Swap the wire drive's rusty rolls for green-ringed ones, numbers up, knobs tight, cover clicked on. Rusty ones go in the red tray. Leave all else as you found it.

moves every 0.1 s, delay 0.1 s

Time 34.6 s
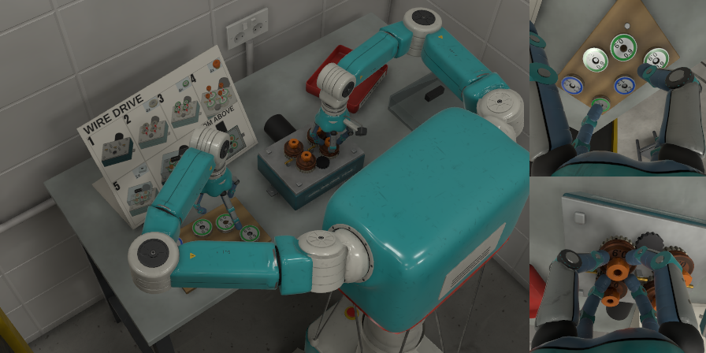C554 R543838523500600500401500517033t500477623i523500623m500523623r477500622e598788570 L473832473500600500581500558060t500537624i593500611m500464623r408500612e450781405

R500499500500558500500r499500501
R501499500500559500500t500499500
R501498500500559500500
R501498499500559500500
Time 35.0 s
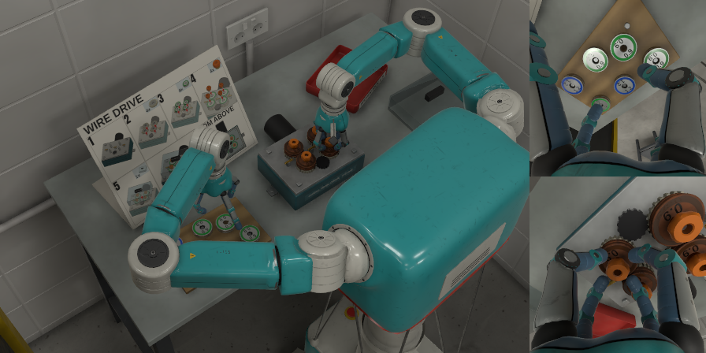C554 R543838523501600500449500586035t500475623i525500623m500524623r476500623e598788570 L473832473500600500581500558060t500537624i593500611m500464623r408500612e450781405

R500498499500560501500
R500499499500559501500
R501499500500559500500
R501499500500559500500
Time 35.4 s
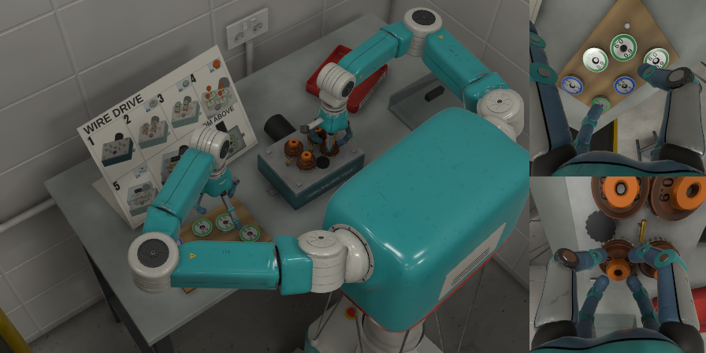C554 R543837523500600500533500594036t500475623i525500623m500524623r476500623e598788570 L473832473500600500581500558060t500537624i593500611m500464623r408500612e450781405

R501499499500559500500
R501499499500558500500
R500498499500559500500
R500498500500559500500
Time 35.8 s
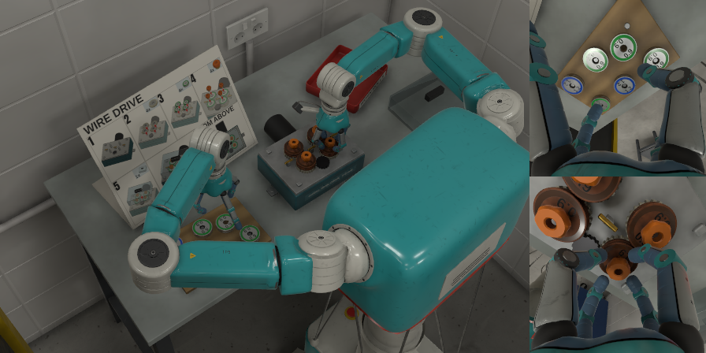C554 R543837523500600500594500535036t500475623i525500623m500524623r476500623e598788570 L473832473500600500581500558060t500537624i593500611m500464623r408500612e450781405

R500498499500559500500
R501499499500559500500
R501499499500559500500
R501499500500559500500
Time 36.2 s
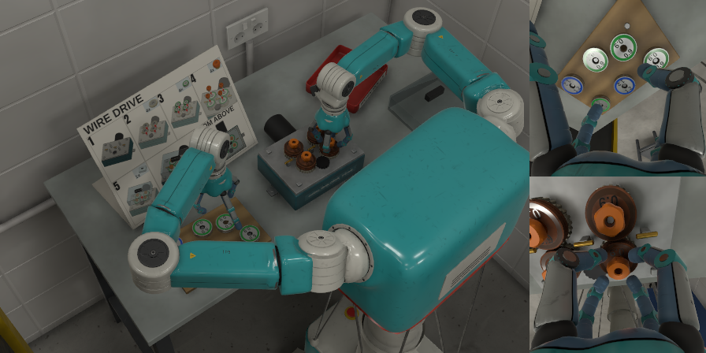C554 R543837523500600500587500451036t500475623i525500623m500524623r476500623e598788570 L473832473500600500581500558060t500537624i593500611m500464623r408500612e450781405

R501499500500559500500
R501498499500559500500
R500498499500559500500
R500498499500556500500e501496501
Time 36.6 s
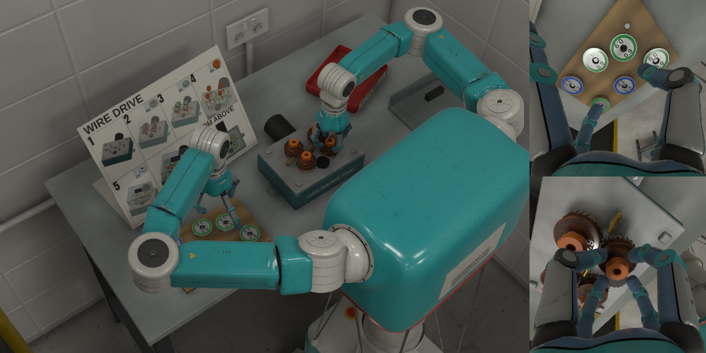C554 R543837523500600500519500402036t500475623i525500623m500524623r476500623e598788570 L473832473500600500581500558060t500537624i593500611m500464623r408500612e450781405

R500499500500535500500
R501499500500513500500
hold
hold
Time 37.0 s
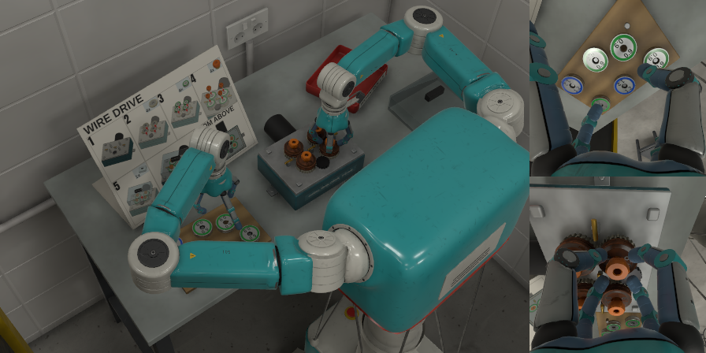C554 R543837523500600500487500401036t500475623i525500623m500524623r476500623e599787570 L473832473500600500581500558060t500537624i593500611m500464623r408500612e450781405

R500499499500498500500t500503500i497500500m500496500r504500500
R500499499500496500500t500504500i496500500m500495500r505500500
R501499499500488500500t500504500m500495500r505500500
R501499500500477500500t500504500i496500500m500495500r505500500
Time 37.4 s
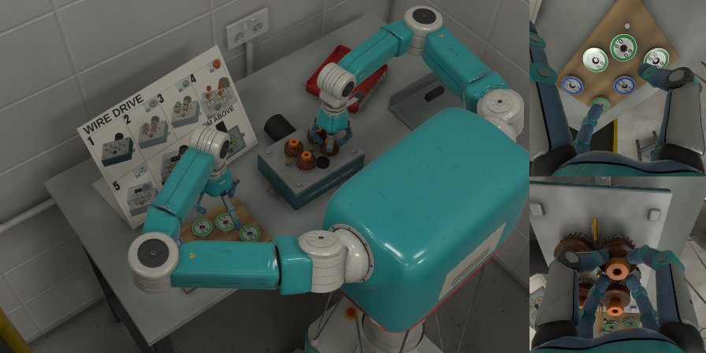C554 R543838523500600500495500400028t500479623i522500623m500520623r480500623e598787570 L473832473500600500581500558060t500537624i593500611m500464623r408500612e450781405

R501499500500461500500t500504500i496500500m500495500r505500500
R500499499500448500500t500504500i496500500m500495500r501500500
R501499499500442500500t500499500i496500500m500500499
R501498499500441500500t500504498i495500498m500494497r507500497
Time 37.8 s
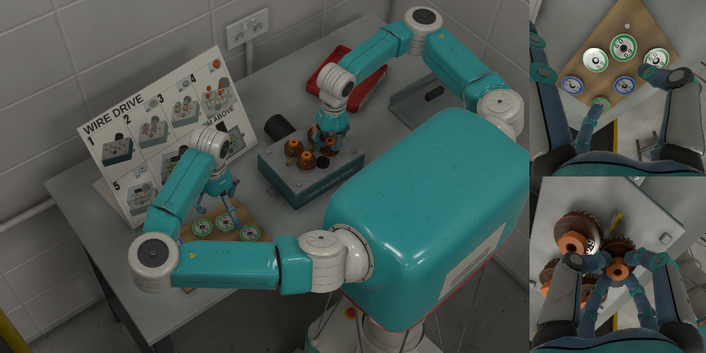C554 R543838523500600500560500420024t500481623i519500623m500518624r481500624e598787570 L473832473500600500581500558060t500537624i593500611m500464623r408500612e450781405

R500498499500441500500t500511495i485500493m500483492r518500492
R500498499500441501500t500516493i480500489m500478489r523500488
R500498499500441501500t500515493i480500489m500479489
R500498500500441501500t500514492i480500488m500479488
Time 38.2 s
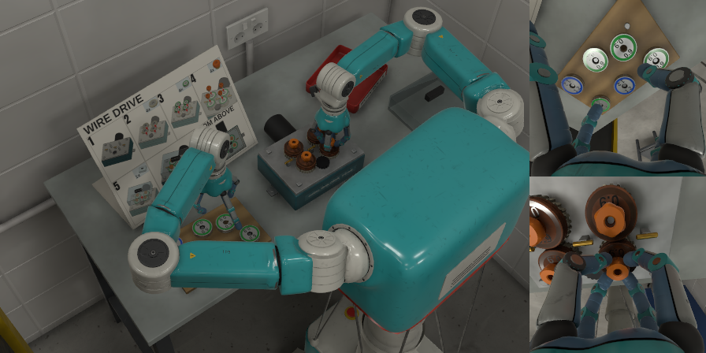C554 R543838523500600499600500495021t500482623i518500623m500516623r484500623e598788570 L473832473500600500581500558060t500537624i593500611m500464623r408500612e450781405

R500498499500441500500t500515492i479500488r521500488
R500498499500441500500t500516491i477500487m500476486r524500486
R500498499500440500500t500517490i476500485m500474484r526500484
R500498499500440501500t500519489i474500483m500472482r528500482
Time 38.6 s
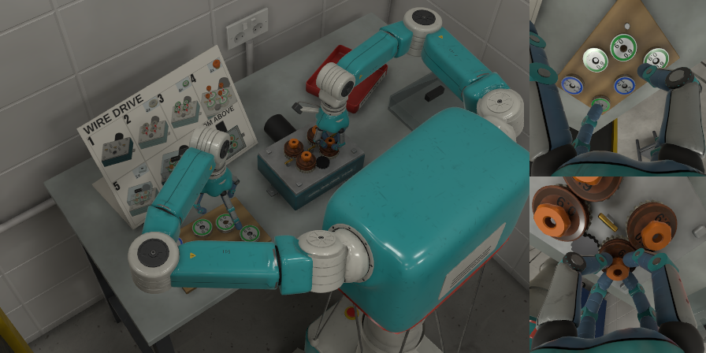C554 R543838523501600500568500573020t500483623i517500622m500516623r484500623e598788570 L473832473500600500581500558060t500537624i593500611m500464623r408500612e450781405

R500498499500441501500
R500498499500441501500
R500498498500441500500
R500498498500440500500
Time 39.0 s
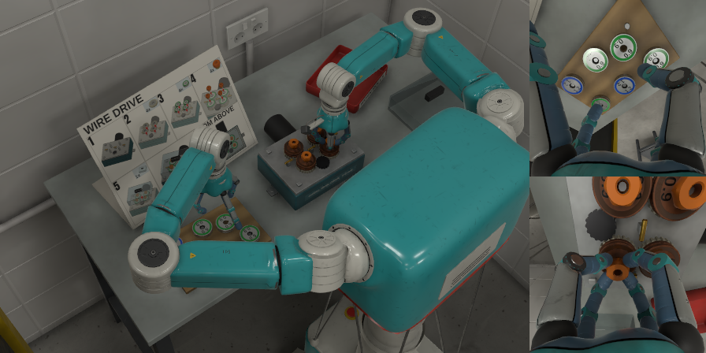C554 R543838523500600500488500599020t500483622i517500622m500516623r484500623e598788570 L473832474500600500581500558060t500537624i593500611m500464623r408500612e450781405

R500498498500441500500
R500497498500441500500
R500498498500440500500
R501498498500441500500
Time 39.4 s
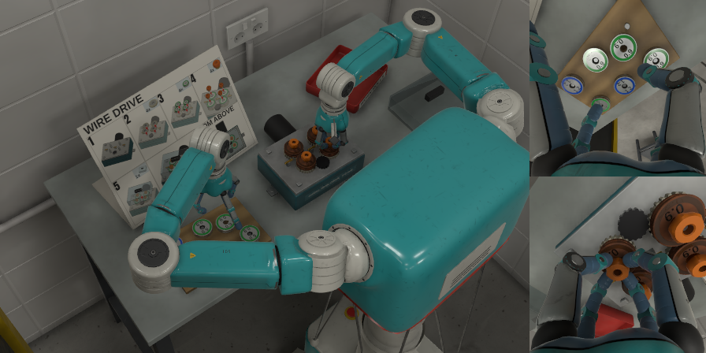C554 R543838523500600501416500555020t500483622i517500622m500516623r484500623e598788570 L473832474500600500581500558060t500537624i593500611m500464623r408500612e450781405

R501497498500441500500
R501498498499441500500
R501498498499440500500e502497501
R501497499500445500500
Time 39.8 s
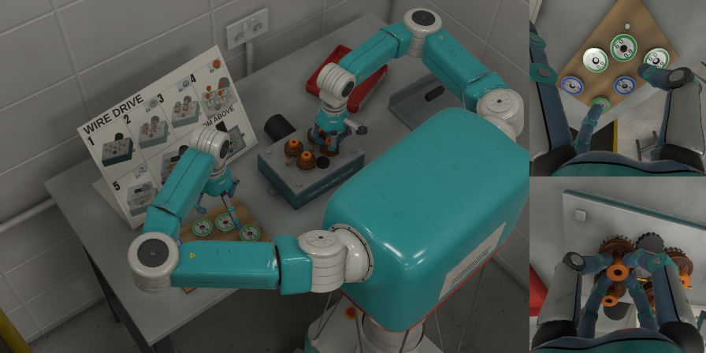C554 R543838523500600500404500471020t500483622i517500622m500516623r484500623e598788570 L473832474500600500581500558060t500537624i593500611m500464623r408500612e450781405

R501498499500465500500
R501498499500487500500
R501498499500498500500
hold
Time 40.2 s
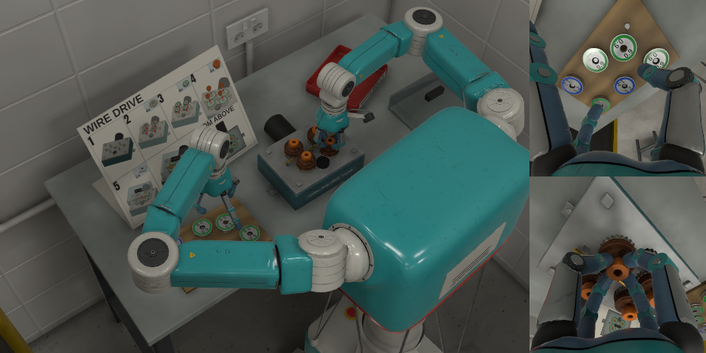C554 R543838523500600500418500443020t500483622i517500622m500516623r484500623e599788570 L473832473500600500581500558060t500537624i593500611m500464623r408500612e450781405

Rt500515492i480500489m500479488r522500488
R501498499500501500500t500505498i493500497m500492497r508500497
R501498499500503500500t500499500i501500500m500501500r499500500
R501498499500512500500t500498500i502500500m500502500r498500500
R501498499500523500500t500497500i503500500m500503500r497500500
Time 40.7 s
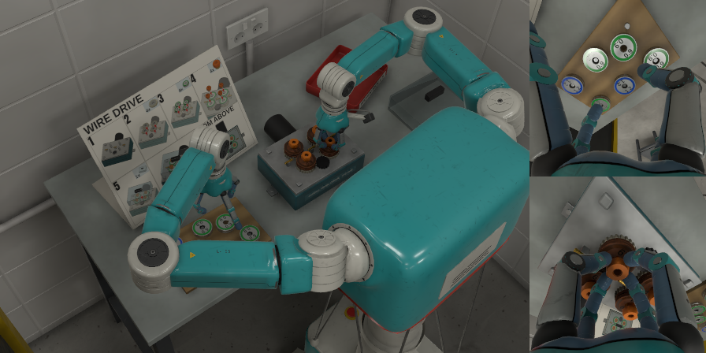C554 R543837523499600500414500449024t500481623i519500623m500518623r481500624e598787570 L473832473500600500581500558060t500537624i593500611m500464623r408500612e450781405

R501498499500539500500t500496500i504500500m500504500r497500500
R501499499500552500500t500495500i504500500m500506500r494500499
R501499499500558500500t500497500i503500500r496500499
R501499500500559500500
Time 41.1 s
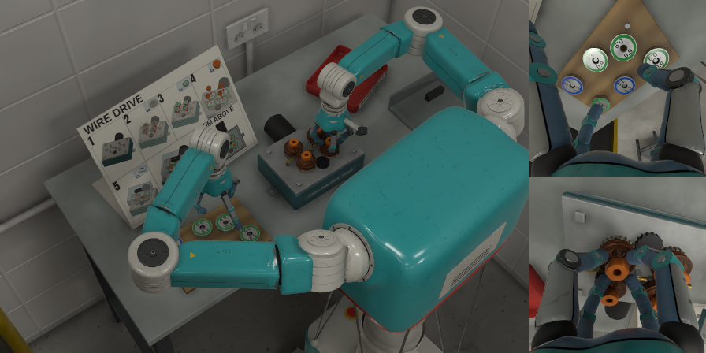C554 R543837523500600500401500517034t500476623i523500623m500523623r477500623e598787570 L473832473500600500581500558060t500537624i593500611m500464623r408500612e450781405

R500499500500558500500i502500500
R500499500500559500500
R501499499500559500500
R501498499499559500500
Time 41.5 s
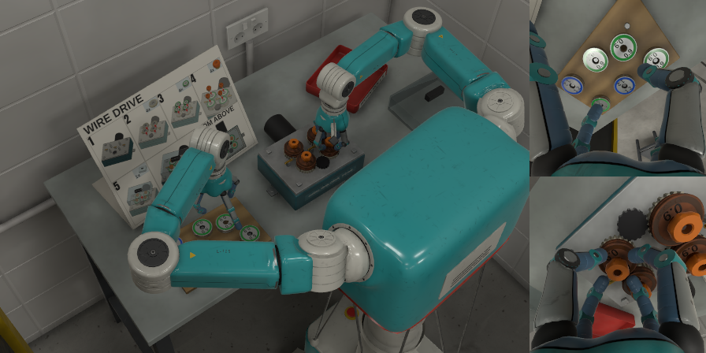C554 R543837523500600501448500586036t500476623i525500623m500525623r476500623e598787570 L473832473500600500581500558060t500537624i593500611m500464623r408500612e450781405

R501498499499559500500
R500499500500559500500
R500499500500559500500
R500499499500560500500
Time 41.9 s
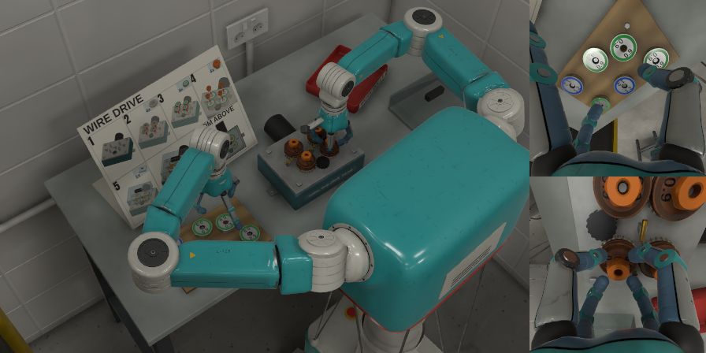C554 R543837523500600500532500595036t500476623i525500623m500525623r476500623e598788570 L473832473500600500581500558060t500537624i593500611m500464623r408500612e450781405

R501499499500559500500
R501499499500559500500
R501498500500559500500
R501498500500559500500
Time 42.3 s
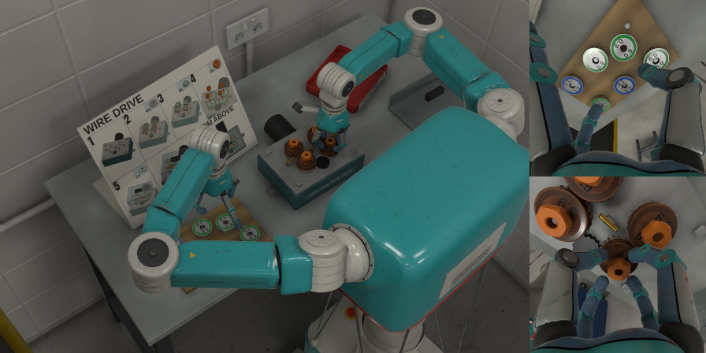C554 R543837523500600499593500537036t500476623i525500623m500525623r476500623e599788570 L473832473500600500581500558060t500537624i593500611m500464623r408500612e450781405

R501499500500560500500
R500499499500559500500
R500499499500559499500
R500498499500560499500
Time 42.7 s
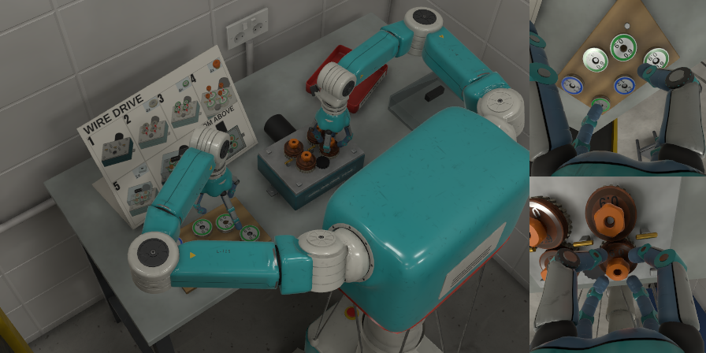C554 R543837523500600499587500451036t500476623i525500623m500525623r476500623e598788570 L473832473500600500581500558060t500537624i593500611m500464623r408500612e450781405

R501499499500558500500
R501499499500559500500
R501499500500559500500
R500498500500554500500
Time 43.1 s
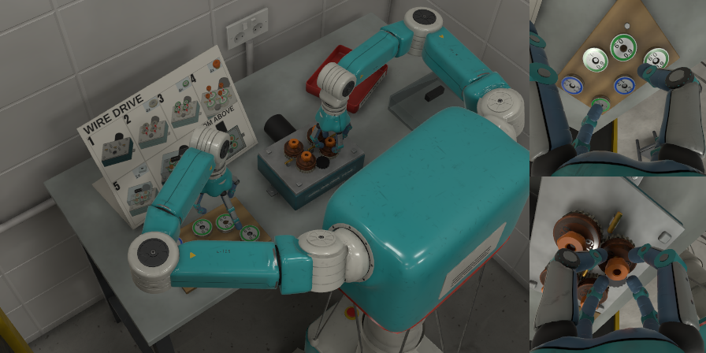C554 R543837523500600500519500402036t500476623i525500623m500525623r476500623e599788570 L473832473500600500581500558060t500537624i593500611m500464623r408500612e450781405

R500498499500534500500
R501499499500513500500
hold
hold
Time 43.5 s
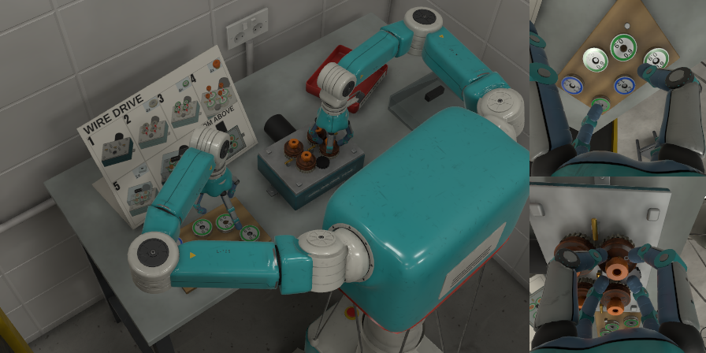C554 R543837523499600500489500401036t500476623i525500623m500525623r476500623e599788570 L473832473500600500581500558060t500537624i593500611m500464623r408500612e450781405

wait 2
R500498500500499500500t500505500i496500500m500494499r504500500
R500498500500497500500
R500498499500488500500t500505500m500495500r504500500
R501499499500477500500t500505500i496500500m500496500r504500500
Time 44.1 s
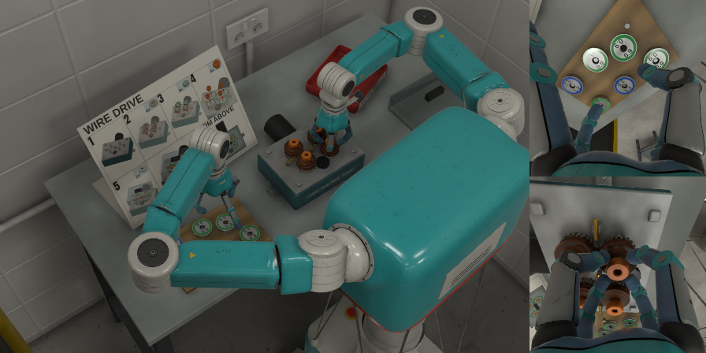C554 R543837523500600500497500400026t500480623i522500623m500520623r479500623e599788570 L473832473500600500581500558060t500537624i593500611m500464623r408500612e450781405

R501499499500461500500t500505500i496500500m500496500r504500500
R500499499500449500500t500499500i496500500m500495500r504500500
R500499499500443500500t500499499i496500500m500500499r499500500
R500499499500441501500t500506497i496500498m500494497r505500498
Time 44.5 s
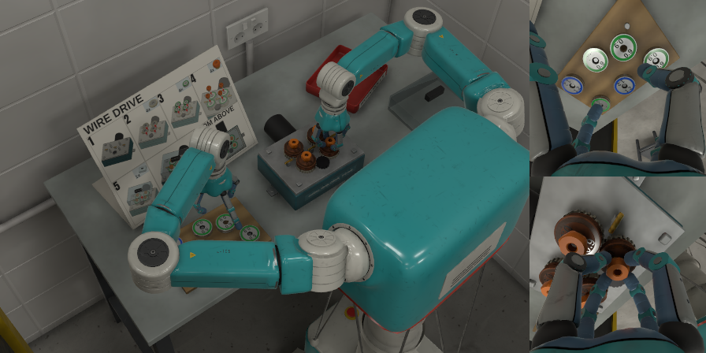C554 R543837523500600499561499421025t500480624i519500623m500518624r481500623e598788570 L473832473500600500581500558060t500537624i593500611m500464623r408500612e450781405

R500499500500441501500t500515494i485500492m500484492r516500492
R500498500501441501500t500518492i479500489m500479489r521500489
R501498499501441500500r519500490
R501498499500441500500m500479489
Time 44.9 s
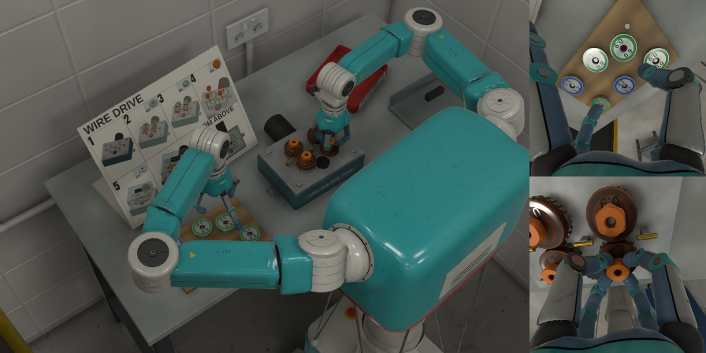C554 R543837523500600500600500495021t500483623i518500622m500517623r483500622e598788570 L473832473500600500581500558060t500537624i593500611m500464623r408500612e450781405

R501498499500441500500i480500489r519500490
R501498499500440500500m500478488r520500489
R500498499500441500500
R500498499500442500500t500518491i478500487m500477487r522500488
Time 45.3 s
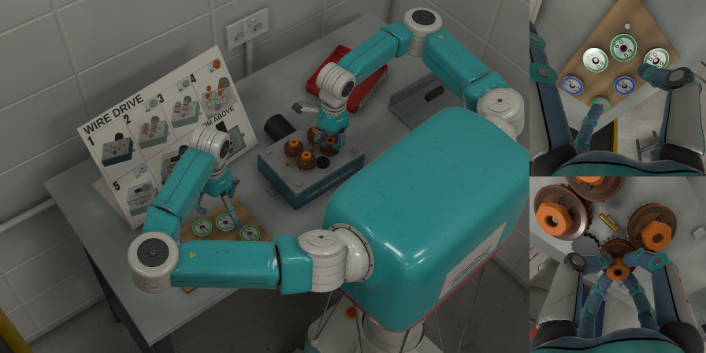C554 R543837523501600500568500573021t500483623i518500622m500517623r483500622e598788570 L473832473500600500581500558060t500537624i593500611m500464623r408500612e450781405

R500498499500441501500t500518490i477500486m500476486r522500487
R500498499500441500500r523500487
R500498499500441500500t500519489i475500485m500474484r524500485
R500498499500441500500t500520488i474500484m500473483r526500484
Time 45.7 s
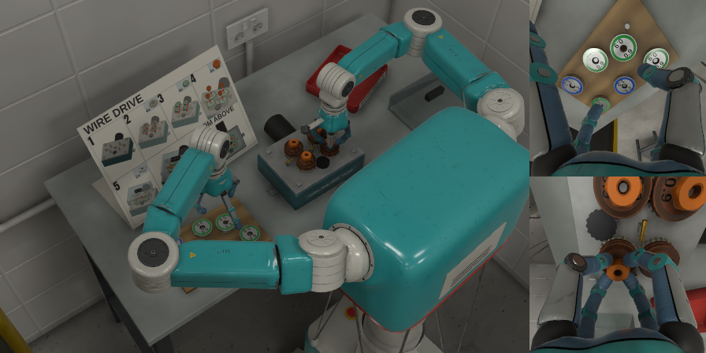C554 R543837523501600500488500599020t500483623i517500622m500517623r483500622e598788570 L473832473500600500581500558060t500537624i593500611m500464623r408500612e450781405

R500498499500441500500i474500483m500472482
R500498499500441500500
R500498499500441500500
R500498499500441501500
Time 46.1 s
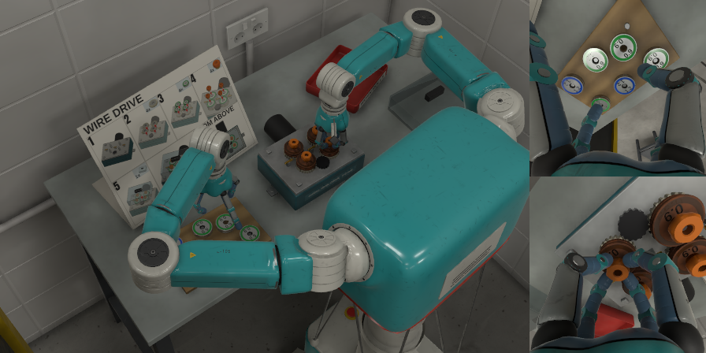C554 R543837523500600500416500555020t500483623i517500622m500517623r483500622e598788570 L473832473500600500581500558060t500537624i593500611m500464623r408500612e450781405

R500498499500441501500
R500498499500441500500
R500498499500441500500
R500498499500444500500
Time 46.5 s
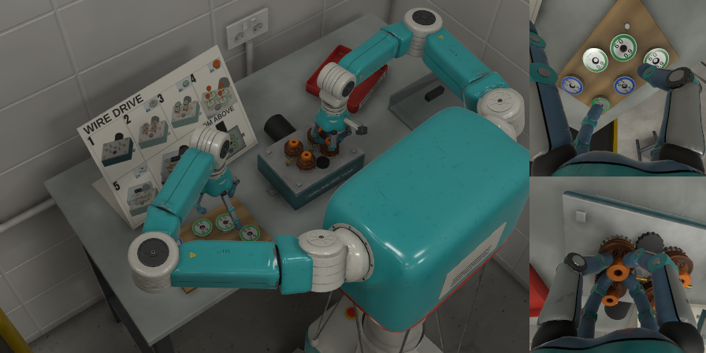C554 R543837523500600500404500472020t500483623i517500622m500517622r483500622e598788570 L473832473500600500581500558060t500537624i593500611m500464623r408500612e450781405

R501498499500465500500
R501498499500487500500
hold
hold
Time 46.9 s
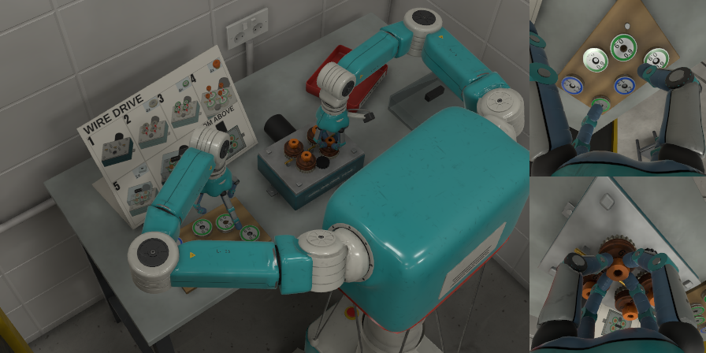C554 R543837523500600500418500443020t500483623i517500622m500517623r483500622e598788570 L473832473500600500581500558060t500537624i593500611m500464623r408500612e450781405

R500498499500501500500t500516492i480500489m500479488r520500489
R500498499500504500500t500505498i493500497m500492497r507500497
R501498499500512500500t500499500i501500500m500501500r499500500
R501498499500523500500t500498500i502500500m500502500r498500500
